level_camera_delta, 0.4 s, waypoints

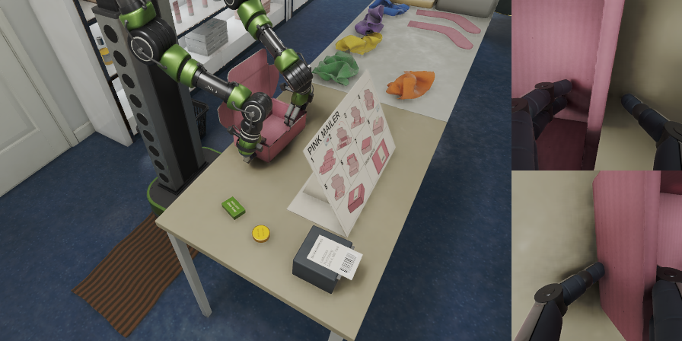R -48 814 836, 7 89 44, 54 -41 74, 4, tips 0 1 143, 12 23 146, -12 22 145. L 108 814 1018, -15 99 3, 57 6 82, 59, tips 0 37 146, 12 -36 146, -12 -42 149. Base. Camera 1597, -4 73 68, 100 5 0

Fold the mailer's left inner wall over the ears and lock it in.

R502500502486501511496t500507498i500496498m500498500 L489426504483503512498t500500500i500500500m500504498 B500500500
